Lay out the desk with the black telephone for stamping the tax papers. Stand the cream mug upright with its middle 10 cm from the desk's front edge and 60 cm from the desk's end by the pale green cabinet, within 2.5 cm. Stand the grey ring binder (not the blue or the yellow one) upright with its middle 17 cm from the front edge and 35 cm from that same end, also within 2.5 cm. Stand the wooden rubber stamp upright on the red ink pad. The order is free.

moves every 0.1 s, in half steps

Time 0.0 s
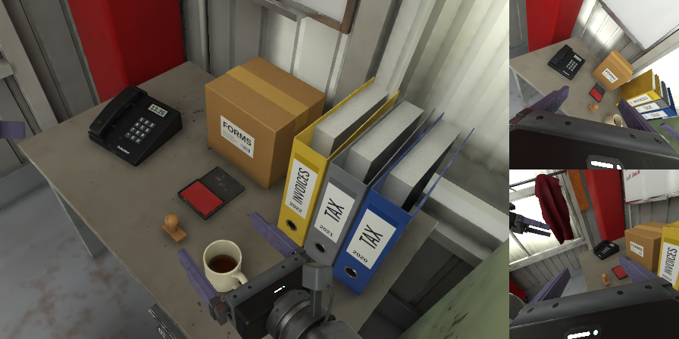C549 R493620319444526579582506556110e485556211 L406606356551560562586463465110e348535239

L499500502500500500460
R497498500 L499504504500504500460
R497498500 L500512510500510503460
L501524514499516502500
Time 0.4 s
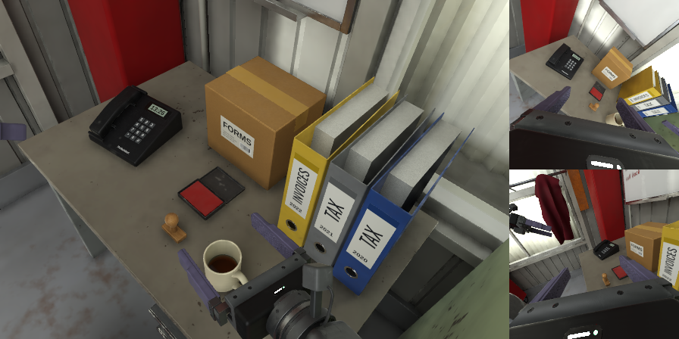C549 R493620319444526579582506556110e485556211 L407608357553561559585464460099e345534242

L506536515497524500463
L516552515494532501500
L525564513492534501500
L536572509493532502500
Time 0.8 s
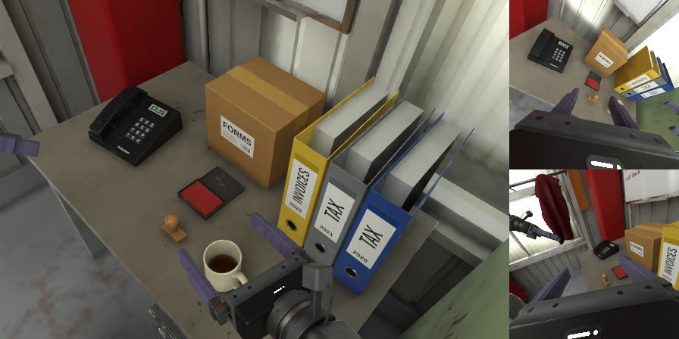C549 R493620319444526579582506556110e485556211 L411620360565564541573462443066e334536263

L546578507498528506500
L553580505500524510500
L557580503504520511500
L560576503508516512500
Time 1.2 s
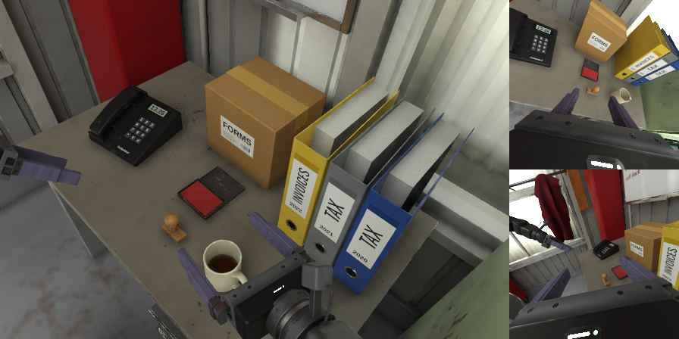C549 R493620319444526579583506556110e485556211 L424639362567568530564468430066e328544289

L561574504510512513500
L563572502513508516500
L563570502516506515500
L564568504517506514500
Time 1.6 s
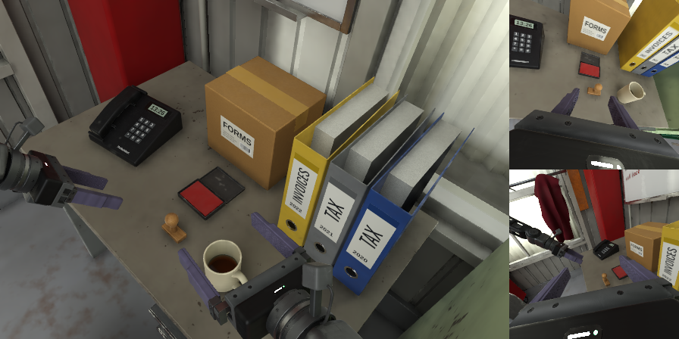C549 R493620319444526579583506556110e485556211 L438656362561572532561482423066e342550304

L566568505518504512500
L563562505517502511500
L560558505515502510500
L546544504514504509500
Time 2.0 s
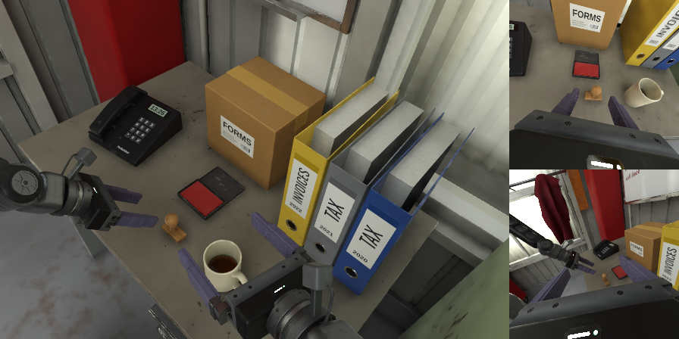C549 R494620319444526579583506556110e485556211 L451669363557573537559495420066e361556314

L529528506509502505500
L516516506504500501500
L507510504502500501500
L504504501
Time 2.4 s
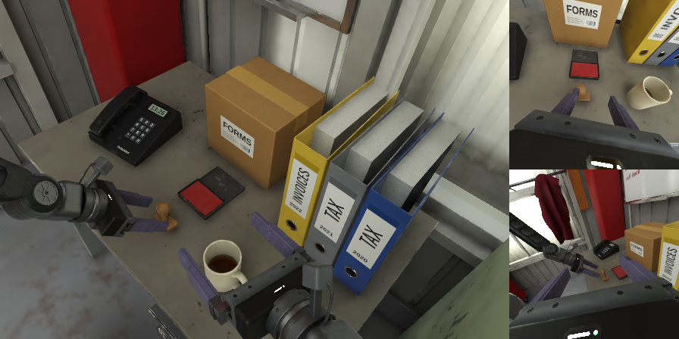C549 R493620319444526579582506556110e485556211 L456674364555573539558499419066e368560316

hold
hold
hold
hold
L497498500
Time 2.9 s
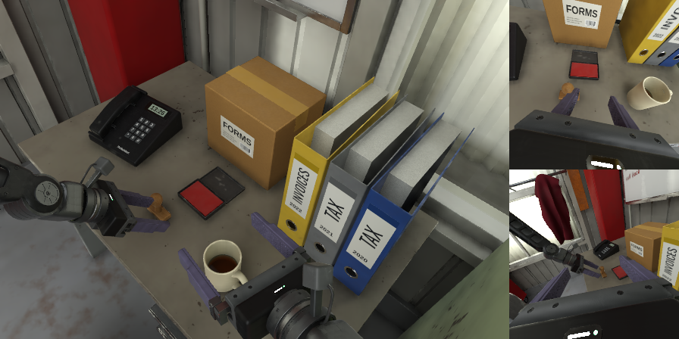C549 R493620319444526579582506556110e485556211 L456674364555574539558500419066e369560316

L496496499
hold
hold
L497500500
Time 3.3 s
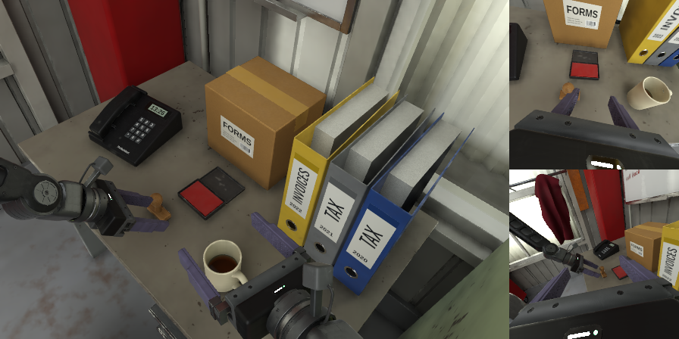C549 R493620319444526579582506556110e485556211 L456674364555573539558500419066e368559316

L485502511502496501500
L473504527502490501500
L466514545500482500500e505508507
L465526559500476500500e515518513
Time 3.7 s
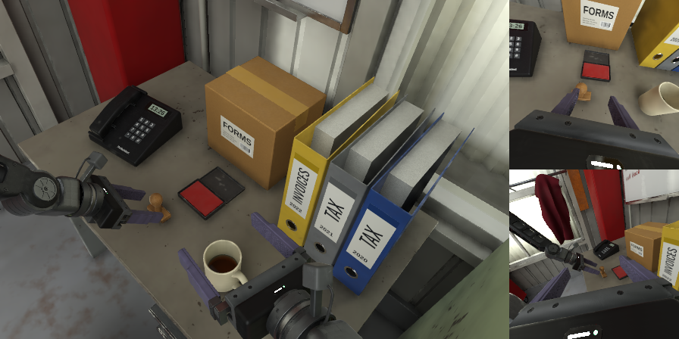C549 R493620319444526579582506556110e485556211 L451676370552574544565500424066e368560316

L485540563500478500500e530534520
L507550558500484500500e543546523
L517546542500490500500
L518534528500494500500
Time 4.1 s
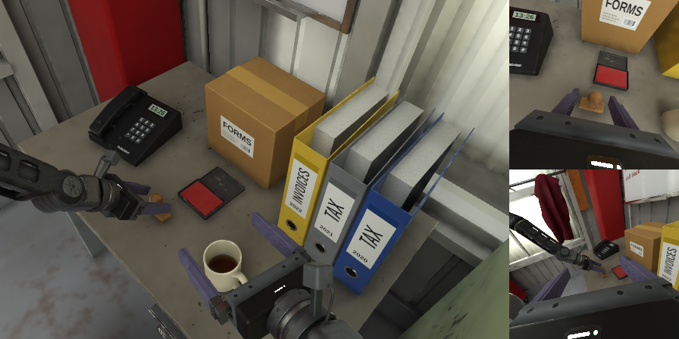C549 R494620320444526579582506556110e485556211 L452687384545574550574500433066e376569321

L513524519
L511516512
L505508507
hold
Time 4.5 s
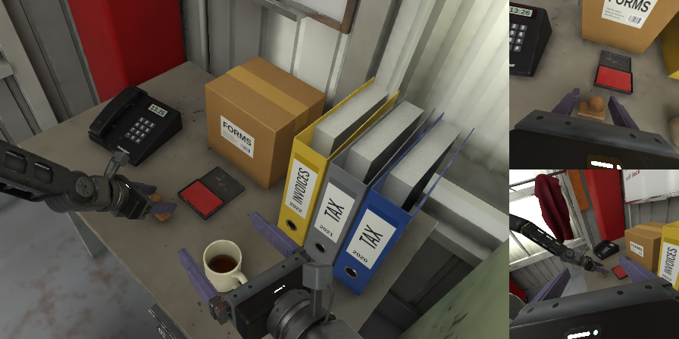C549 R493620319444526579582506556110e485556211 L454690386545574550575500433066e379574323

hold
L500498497500500500460
L500498497500500500460
L498498499500500500460
hold
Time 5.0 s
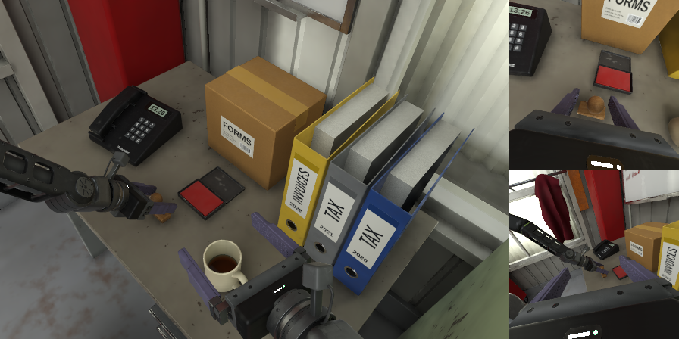C549 R493620319444526579582506556110e485556211 L454690386545574550575500433066e379574322

hold
L500498500501500498460
L498498499501500498460
L498500499500500500460
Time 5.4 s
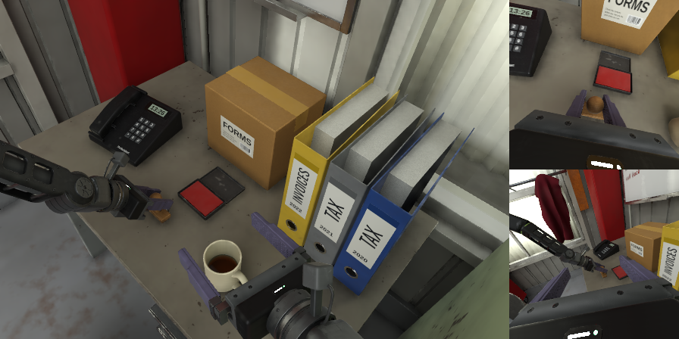C549 R493620319444526579582506556110e485556211 L454690386545574550575500433032e379574323

hold
hold
L498496499
L498484499
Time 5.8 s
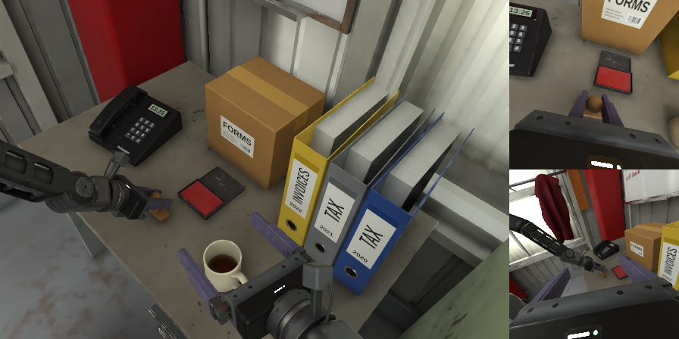C549 R493620319444526579582506556110e485556211 L454690386545574550575500433030e379574323

L498470499
L498464499
L498466499
L498480499
